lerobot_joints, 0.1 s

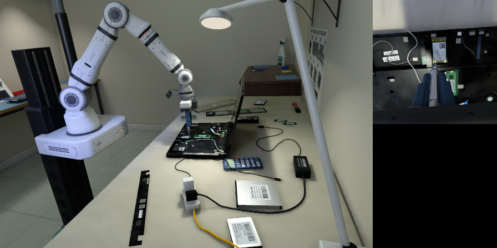R joints -25 32 111 0 36 -166, 509 214 92, 0 0 -100, -20 98 0, 11. Torso joints 454. Base. Camera 962 -798 505, -39 85 -35, 92 39 -9
{"j1.pos": -25.5, "j2.pos": 32.5, "j3.pos": 111.3, "j4.pos": 0.1, "j5.pos": 36.0, "j6.pos": -166.1, "grip.pos": 10, "t1.pos": 454.2, "forward.pos": 0.0, "left.pos": 0.0, "turn_left.pos": 0.0}

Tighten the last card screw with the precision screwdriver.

{"j1.pos": -25.5, "j2.pos": 33.0, "j3.pos": 111.2, "j4.pos": 0.1, "j5.pos": 35.5, "j6.pos": -167.1, "grip.pos": 0, "t1.pos": 454.2, "forward.pos": 0.1, "left.pos": 0.0, "turn_left.pos": 0.0}
